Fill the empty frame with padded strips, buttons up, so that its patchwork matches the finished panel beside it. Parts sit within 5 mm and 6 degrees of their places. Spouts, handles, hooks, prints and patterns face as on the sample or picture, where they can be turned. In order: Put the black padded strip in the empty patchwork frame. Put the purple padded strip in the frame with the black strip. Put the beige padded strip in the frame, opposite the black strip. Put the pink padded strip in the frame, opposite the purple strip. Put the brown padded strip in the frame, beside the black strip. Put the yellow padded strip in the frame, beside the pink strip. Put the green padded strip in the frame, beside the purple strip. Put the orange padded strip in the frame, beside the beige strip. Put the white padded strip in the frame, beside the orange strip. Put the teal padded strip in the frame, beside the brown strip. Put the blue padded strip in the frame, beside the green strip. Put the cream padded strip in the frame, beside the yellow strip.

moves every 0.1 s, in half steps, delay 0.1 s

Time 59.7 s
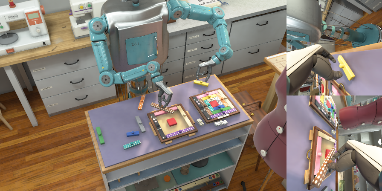C546 R515801522471584454585500447003t515534625i516559626m507545565e440780563 L581809587480585451593500462023t515479625i515427625m507457574e606743663

R502498458500536500500e542480494
R501500460500536500500e538472482
R502500458498536499500e538466475
R502500458499536502500e538464475
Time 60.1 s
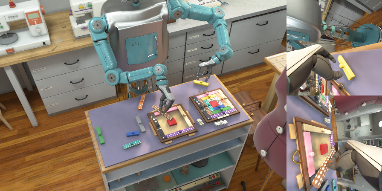C546 R515801513458584465565500424003t515534625i516559626m507545565e449774560 L581809587480585451593500462023t515479625i515427625m507457574e606743663

R502498458500536500500e540460476
R499500460500536500500e540458478
R498502463498534499500i502491497e536458481
R501504468500528500500e531460483
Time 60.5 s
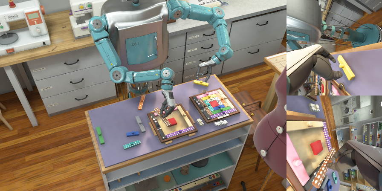C546 R514801505450583477542500409003t515534625i516559626m507545565e457766555 L581809587480585451593500462023t515479625i515427625m507457574e606743663

R501514479500518500500i501492497e521472488
R500526489500508500500e509484493
R499526496e502492494
R499518497e499496496
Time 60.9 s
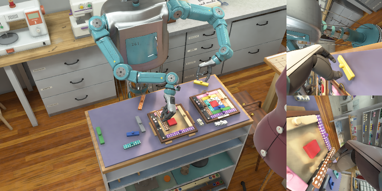C546 R514804502448583481534500406003t515534625i516559626m507545565e460761553 L581809587480585451593500462023t515479625i515427625m507457574e606743663

R500510500501500498500e499500497
hold
hold
R500500500
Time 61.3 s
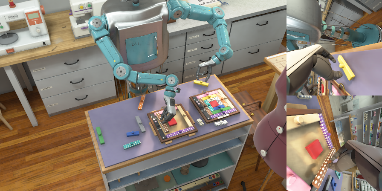C546 R514806502449584481534500406003t515534625i516559626m507545565e460761553 L581809587480585451593500462023t515479625i515427625m507457574e606743663

L500502500t500496500i500503500
R500504500497502501500 L500510500t500494500i500505500
R500506500497504501500e507492498 L498516499t500494500i500505500
R500510500e506490496 L498520499501502498500t500494500i500505500
R501512498e501494496 L499518502t500495500i500505500
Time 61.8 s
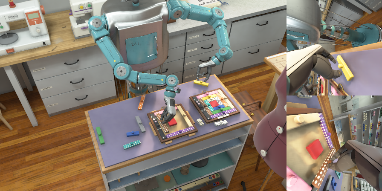C546 R514807502448583481533499406003t515534625i516559626m507545565e461760553 L581812587480585451592500462015t515474625i515432625m507457574e605746663

R500516500e501498498 L499512502t500495500i500505500
R498516499e499498496 Lt500495500i500506500
R496514499e498496495 Lt501495500i501506500
R494510498e498498495 Lt501494500i501506500
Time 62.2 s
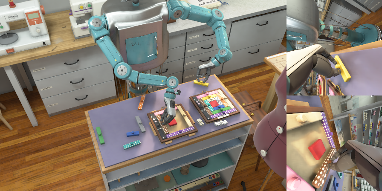C546 R514810502448583481533499405003t515534625i516559626m507545565e461759552 L581813587480585451592500461007t515468625i515436626m507457574e605746663

R496508499e498496495 Lt500499500i501507500
R500508500e499496496 Li501507499
Lt501494498i501505498
Lt501488497i501509497m500500498
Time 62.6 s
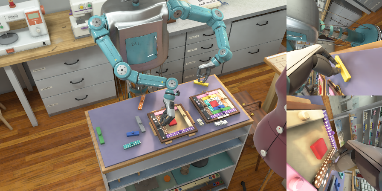C546 R514812501448583481533499406003t515534625i516559626m507545565e461759551 L581813587480585451592500461004t515468625i516441626m507457574e605746663

Rt501509497i501491497 L503504499t502483495i502512495m500500497
R498502499t501508498i501492498 Li502514495
Lm500500497
Lm500500497
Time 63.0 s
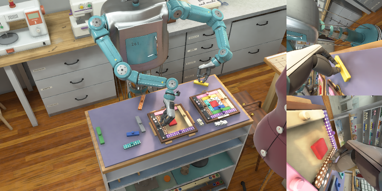C546 R514812501448583481533499406003t515534625i516559626m507545565e461759551 L581813587480585451592500461002t515465625i516441626m507457571e605747663

Rt501507498i501493498 L500502500m500500497
R498500499t500502499i500498499 L500496500
Rt500499500i500501500e500494494 L500484500m500500497
Rt500499500i500501500 L498460499t501487496i502512496m500500497
Rt500498500i500502500 L497444497500498500500t501491498i502508498m500500497
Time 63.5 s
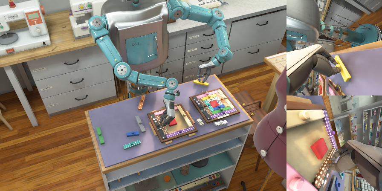C546 R514812501448583481533499405005t515533625i515560626m507545565e460758551 L581811587480585451592500461002t515465625i516441626m507456567e606743663

R500500500t500497500i500503500e502490494 L489446488500496500500t501492498i501507498m500500497
R501498498t500494500i499506500m500500501e501486492 L477458475500492500500m500499498
R501492498t500490500i499512499m500500502e500486489 L458476456500486500500t501493498m500499500
R500484500t500491499m500497505e498486489 L443492440499480502500
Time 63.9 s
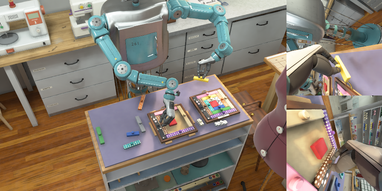C546 R513812501448583481533499405011t515529625i515564626m507545565e460756549 L578801583483585451594499466003t515466625i516440626m507456564e607741662

R497468501m500498505e492480480 L434498428499478502500
R490458499m500500506e482474472 L429500424500476500500t501491497i502509497
R468464495m500501505e461482467 L427500423500474500500t501490497i502511497m500500499
R444478491 L429500424500474500500t501488496i502512496
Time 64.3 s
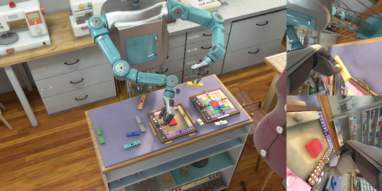C546 R512805501448583481533499406022t515521624i515573625m507543572e456752544 L564801568491585449598499481003t515466625i516440626m507455565e603754653

R420492487 L429500424500474500500t501487496i502513496m500500498
R404498483 L429500424499474502500t501486495i502514495
R398500483501500503500 L429500424497476501500t501485495i502515495
R396500482e401498480 L429500424498476499500
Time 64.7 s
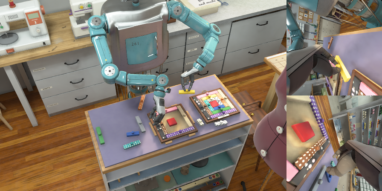C546 R492803498448583481533499406022t515521624i515573625m507543574e436753538 L547801550501585447600500502002t515465624i516441626m507455563e596766638

R396500482e401492486 L429500424500474500500
R396500482e403490493 L429500424500474500500
R397500485e404490500 L429500424500474500500
R397502485499502502500e406488507 L430500427500476500500
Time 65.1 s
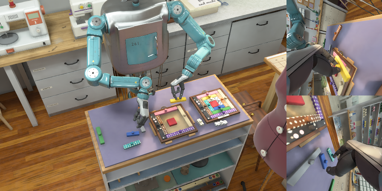C546 R470803494447583481533500406022t515521624i515573625m507543574e415751536 L533801533511585449598500520002t515465624i516441626m507455563e583774622

R398500483e407492516 L439502434498478499500
R398500483499500502500 L451506447498482499500
R396500482 L469520468500490500500
R398500483 L486528485500494500500
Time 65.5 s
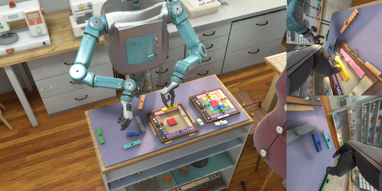C546 R451803491447582481533499406022t515521624i515573625m507543574e395749540 L523802522517585450595500532002t515465624i516441626m507455563e571778611

R403502485 L496528494t502490497i502511496
R414506486 L500520500t501493498i501508497
R436518490 L502510501m499500501
R460530492 L502504501
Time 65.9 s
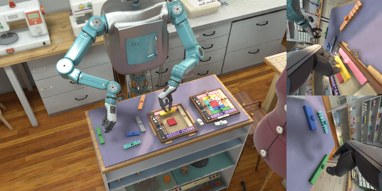C546 R430805488447582481533499406022t515521624i515573625m507543574e382745547 L522807521518585451594500534003t515466625i516441626m507455563e570779612

R482530496 Lm500500502
R494522498
hold
hold
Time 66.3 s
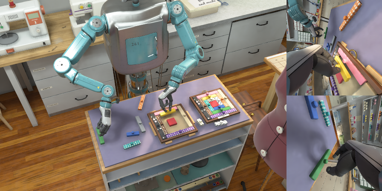C546 R427809487446582481533500406022t515521624i515573625m507543574e381746548 L522807521518585451594500534003t515466625i516440626m507456565e570779612

hold
hold
R502508501501500503500t501502501i501498501 L500502500498502499500
R502518501t501504501i501496501e508500494 L503506499496504501500
R500522500i500496500 L503510499
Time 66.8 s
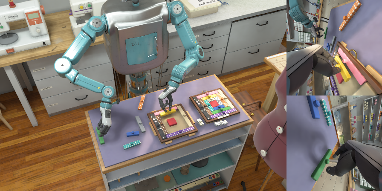C546 R428811488446582481533500406021t515522624i515572626m507543574e382746547 L522808521518584449595500533003t515466625i516440626m507456565e570779612

R500518500500498500500t500505500i500494500 L500510500
R499514502t500505500i500494500 L497512501500502500500
R500506500t500505500i500495500 L497512501
Rt500505500i500493500 L499512504
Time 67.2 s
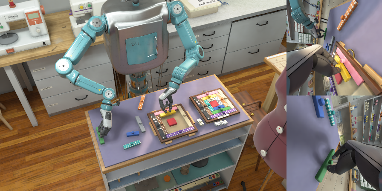C546 R428814487446582481534500406012t515528625i515566626m507543574e383747547 L522810521517584448595500531003t515466625i516440626m507456565e570779613

Rt500505500i500493500 L499510504
Rt501506500i501493500 L497508503
Rt500505500i501492500 L497508501
Rt500501499i501491499
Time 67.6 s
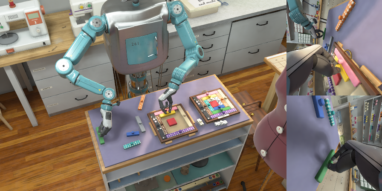C546 R428813487446582481534500406005t515532625i515560627m507544574e383747547 L521812522517584448595500531003t515466625i516440626m507456565e570780614

Rt500500499i501491499 L500502500
Rt500506499i501493498
Rt501512497i502490496m500500498
Rt502518495i503486494m500500497
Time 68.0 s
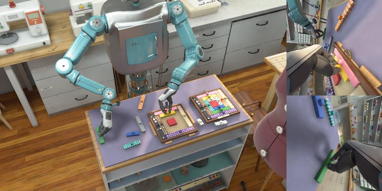C546 R428813487446582481534500406003t515532625i516557626m507544573e383747547 L521812522517584448595500531003t515466625i516440626m507456565e570780614

hold
Ri502485495m500500497 Lt501494499i501506499
Rm500500497 L500500500t500498500i500502500
Rm500500497 Lt500501500i500499500
Lt500501500
Rm500500497 Lt500502499i500498499
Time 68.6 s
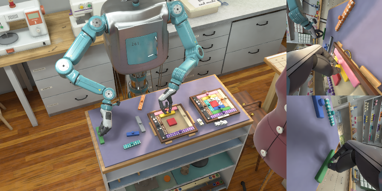C546 R428813487446582481534500406002t515533625i516557626m507544569e383747547 L521812522517584448595500531005t515467625i515439626m507455565e570780614

L501498498t500502500i500498500
Lt500506500i499494500m500500501
Rm500500497 L500492500t500511500i499489500m500500502
L500482500i500490500m500503505
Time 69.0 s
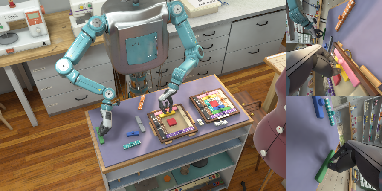C546 R428813487446582481534500406003t515533625i516557626m507544566e383747547 L521812522517584449595500531010t515471625i515435626m507455565e570780614

L501466498500498500500m500502505
Rm500501498 L503458499502496501500i500498500m499500506
L508464496504488501500m499499505
L515480493508480503500
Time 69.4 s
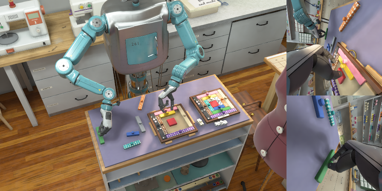C546 R428813487446582481534500406003t515533625i516557626m507544563e383747547 L522805522518584449594501534022t515479624i515427626m506457572e571778612

L523492489511472504500
L527498488513466507500
R498496499 L529498489512464508500
R498484499 L527498488510464508500
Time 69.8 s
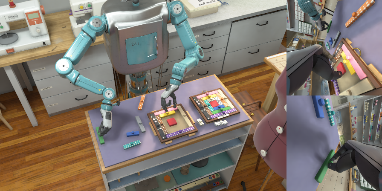C546 R428813487446582481534500406003t515533625i516557626m507545563e383747547 L528803520524590463583501556022t515479624i515427626m506457574e568779610

R500458500t501514496i502487495 L529498489510464508500
R506440502t501509498i501491497 L529500489510464508500
R516444502500494500500t501508498i501493498m500500501 L531500490509464510500
R531460502500486500500t501509498 L532498488509464510500
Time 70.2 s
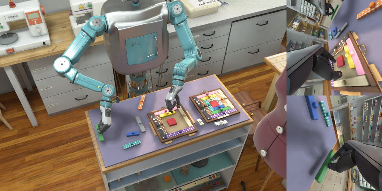C546 R429804488446582481534500406004t515533625i516557626m507545563e381743547 L533803518527593475568501573022t514479624i515427626m506457574e565779609

R556480505500476500500m500500502 L530500487509464512500
R576492508500470500500 L532500488507464511500
R584500508500464500500 L533500490507466511500e501494492
R588502510500462500500 L531498490506466513500e508490490
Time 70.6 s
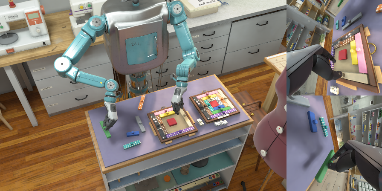C546 R441801488450582471551500414003t515533625i516558627m507545565e385744544 L540803516524596487546500589022t514479624i515427626m506457574e563779607

R588502510500462500500 L533498490504464512500
R588500510500462500500e534502480 L533500490504464512500
R588500508500462500500e534498480 L531500492504464514500e508492494
R587500507502462501500 L532500492502464513500e515490495
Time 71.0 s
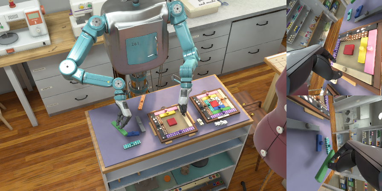C546 R460801490460582458573501431003t515533625i516558627m507545565e393745540 L546803515516599496522500598022t515479624i515427626m506457574e564778605

R586502509503462499500 L535498491502464513500e508494496
R586502509501462498500 L533500490501464515500
R587500507501462498500 L533500490499464515500
R587500507500462500500 L532500494498466512500
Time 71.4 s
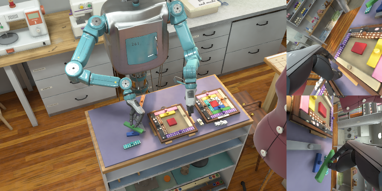C546 R479801491473582450589501454003t515533625i516558627m507545565e401746537 L553803513506600500495500600022t515479624i515427626m506457574e564777604

R587500507500462500500 L534500495498466512500e510496501
R587500507501462498500 L534500493497464514500e515492499
R587500507501462498500 L534500493495464513500
R587500507500462500500i502490496 L532500494493464513500
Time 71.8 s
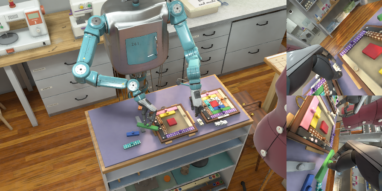C546 R498801492488582444598501480003t515533625i516558627m507545565e412745534 L560803512496600499469500595022t515479624i515427626m506457574e566776604

R585500507500462500500t501508498i501491497m500500499e560478485 L532500494493464513500
R585500505501462498500t501509497i501490497 L532500494493464513500e504498501
R585500505501460498500t502511497i502489497 L532500494494466511500e514494503
R585502507500462500500t502512496i502487496m500500499 L534500495492464510500e508498503
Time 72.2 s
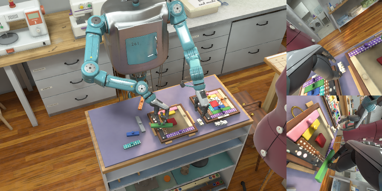C546 R517801494504582443600501508003t515533625i516558626m507545564e426740531 L566803510488599492446500584022t515479624i515427626m506457574e566776604

R577500504500466500500t502513496i503486495 L533502497490464509500
R566504504500470500500t501512496i502488495 L531502496490464509500
R546514501501480498500t501513496i502486495 L529500495490466509500e496504501
R525526500501488498500t501510497i501491497m500500499 L529500495488466509500e508498501
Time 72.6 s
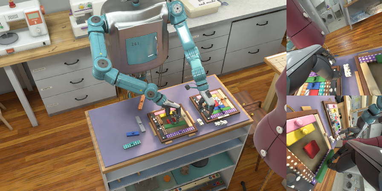C546 R533802495517582446595501532003t515533625i516558626m507545563e440736532 L573803509484597482426500567022t515479624i515427626m506457574e565777605

R508528501t501508498i501492498m499500500 L531500496488464509500e506498502
R501518503m500500501 L531500496488464509500e494502498
R499510502 L529502497487464506500e492502497
L527502497488464504500e503496499
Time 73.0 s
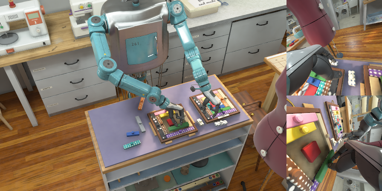C546 R535807495520582447594500535003t515533625i516558626m506545564e442739533 L580803507484594469411500545022t515479624i515427626m506457574e565777605

L527502497488464504500e501496496
L529500495486464504500e496498494
L527502495486464504500e500496494
L527500495487464502500e501494490
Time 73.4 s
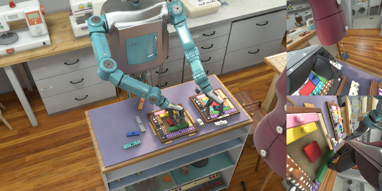C546 R535807495520582447594500535004t515533625i516558626m507545564e442739533 L586803506491590457402500520022t515479624i515427626m506457574e565776604

L529502497487464502500e500492489
L525502494485466499500e502488488
L525502496485466499500e497488484
L525508496488468498500e489494483
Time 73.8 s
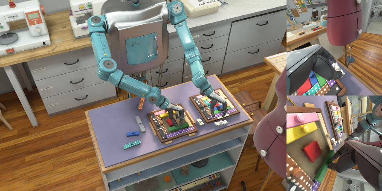C546 R535807495520582447594500535004t515533625i516558626m507545564e442739533 L592803505503585447400500495022t515479624i515427626m506457574e565774601

L517520495492476499500
L510532497496486499500
L504530499498494499500
L500520500
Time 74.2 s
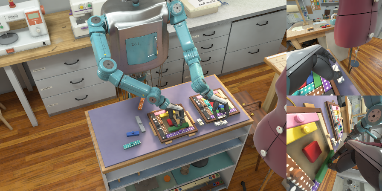C546 R535807495520582447594500535004t515533625i516558626m507545564e442739533 L596807504512582444402500479022t515479624i515427626m506457574e563774599

L499510502
L500504500
hold
hold
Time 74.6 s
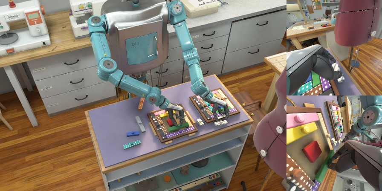C546 R535807495520582447594500535004t515533625i516558626m507545564e442739533 L596809504512582444402500479022t515479624i515427626m506457574e562774599

R499504502499498497500
R497506503498498495500
R497510503
R499512502
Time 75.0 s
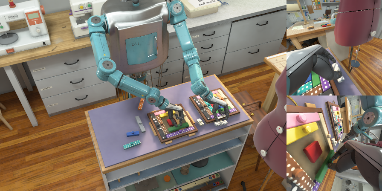C546 R535808495522581446594498535004t515533625i516558626m507545564e441740533 L596809504512582444402500479022t515479624i515427626m506457574e562774599

R500512500
R501512498
R499512496
R499510496
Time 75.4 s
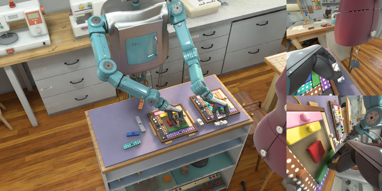C546 R535811495522581446594498535004t515533625i516558626m507545564e441742534 L596809504512582444402500479022t515479624i515427626m506457574e562774599

R501508496
R501508498
hold
hold
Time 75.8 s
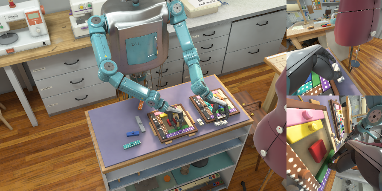C546 R535812494522581446594498535004t515533625i516559626m507545564e442743534 L596809504512582444402500479022t515479624i515427626m506457574e562774599

Rt501507498i501493498
R500500500t500502499i500498499
Rt500499500i500501500
Rt500499500i500501500
Rt500498500i500502500
R500498500t500497500i500502500
R500492500t500495500i499507499m500499501
R500484500t500491500i499511499m500499505
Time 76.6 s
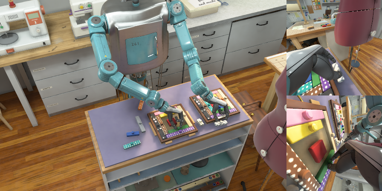C546 R535811494522581446594498535009t515529625i516562626m507545564e442742534 L596810504512582444402500479022t515479624i515427626m506457574e562774599

R497468501t500490500i499512499m499500504
R497458503502502501500t500494500i500508500m499501504
R495464509506510502500m499501504
R488480515509518503500m500500502
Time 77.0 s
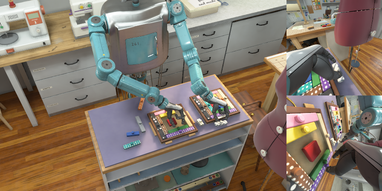C546 R534804495520582447595499533023t515521625i515573626m506545570e439737532 L596809504512582444402500479022t515479624i515427626m506457574e562774599

R484490522514524503500m500500502
R481494525516530503500m500500502
R476498526518532504500
R476498526518534502500e484506498
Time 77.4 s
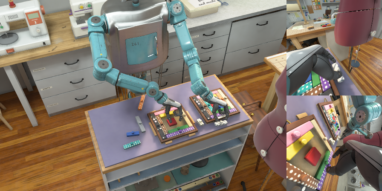C546 R529803500507588453599499513023t515521625i515573626m506545572e435738531 L596809504512582444402500479022t515479624i515427626m506457574e562774599

R477498524519534500500m500499501
R476498526519532500500
R476500526517532500500m500499501
R474500525518532498500m500500501
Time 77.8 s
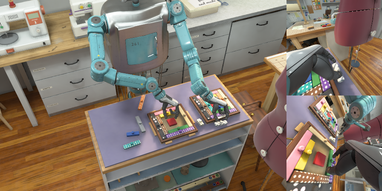C546 R524803506497593465599499489023t515521625i515573626m506544573e431740531 L596809504512582444402500479022t515479624i515427626m506457574e562774599

R474498525518532496500m500500501
R474498525518534496500
R474500525518534496500
R474500525517532493500
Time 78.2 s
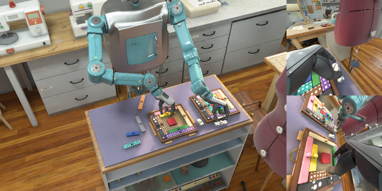C546 R518803512493597479594499465023t515521625i515573626m506544574e427743532 L596809504512582444402500479022t515479624i515427626m506457574e562774599

R472500524517532493500
R472500524515532493500
R472500524516532491500e475512506
R472500526516532491500
